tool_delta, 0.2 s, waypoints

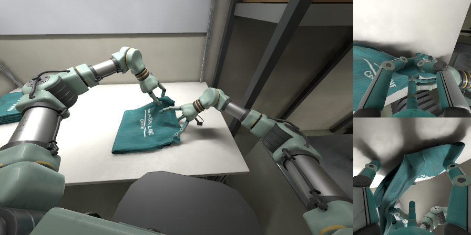R -26 445 418, -78 62 -5, -38 -55 -75, 140, tips 0 -78 147, 67 39 147, -68 39 147. L -84 378 513, 43 90 2, 76 -37 53, 2, tips 0 9 142, 7 2 141, -10 -6 142. Base. Camera 502, 0 70 72, 100 0 0

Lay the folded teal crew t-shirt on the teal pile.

R493510515500500502499t500500500i500500500m501500500 L500500500500500500519t500479486i473509478m529516477
